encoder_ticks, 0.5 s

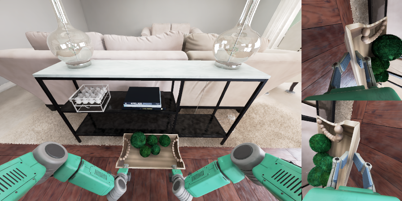R joints 55 13 45 78 -4 64 46, 454 -153 84, 73 0 -68, -68 1 -73, 10. L joints 56 15 45 79 -6 62 45, 459 165 85, 73 -1 -68, 68 -1 73, 9. Torso joints 19. Base. Head 0 36. Camera 131 0 896, 80 0 -59, 0 -100 0
2675,2202,2561,2941,1999,2774,2573,10,2684,2221,2558,2949,1984,2754,2564,9,19,0,0,2048,2048,2459

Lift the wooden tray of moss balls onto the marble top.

2776,2255,2566,3125,2030,2856,2536,0,2785,2276,2562,3131,2018,2832,2527,0,19,0,0,2048,2048,2459
